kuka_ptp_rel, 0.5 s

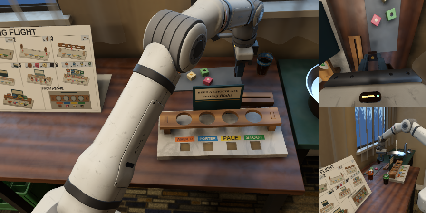R joints 8 55 63 0 62 57, 750 -93 85, 1 0 -100, 90 43 1, 25. Torso joints 464. Base. Camera 31 -256 789, 52 37 -77, 47 -88 -10

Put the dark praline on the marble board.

PTP_REL {A1 8.57, A2 -13.90, A3 21.42, A4 -0.02, A5 -7.34, A6 -9.57}
GRIP(22.5)
